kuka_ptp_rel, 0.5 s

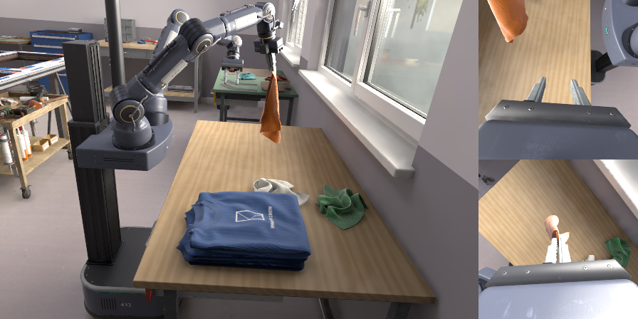R joints -25 51 27 39 -36 86 -13, 593 69 1213, 27 23 -93, 78 -62 8, 3. L joints 46 23 20 77 7 90 -119, 426 378 1081, -1 -60 -80, -100 2 0, 49. Torso joints 541. Base. Camera 425 -1348 1421, 4 91 -41, 100 -1 7

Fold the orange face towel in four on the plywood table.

R: PTP_REL {A1 5.33, A2 -7.32, A3 -0.69, A4 22.44, A5 -0.57, A6 -15.01, A7 5.08}
R: GRIP(0.0)
L: PTP_REL {A1 -0.53, A2 -2.31, A3 -0.52, A4 3.50, A5 -2.65, A6 -3.72, A7 0.06}
